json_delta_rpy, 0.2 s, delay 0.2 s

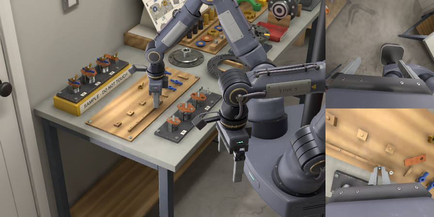R 394 -399 36, 0 0 -100, -25 -97 0, 10. L 342 285 309, 0 0 -100, 0 -100 0, 110. Base. Camera 718 1267 1210, -17 -80 -58, -98 21 -1

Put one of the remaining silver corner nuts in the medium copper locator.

{"right": {"position": {"x": -14.8, "y": 2.4, "z": 31.3}, "grip": 0.00}}
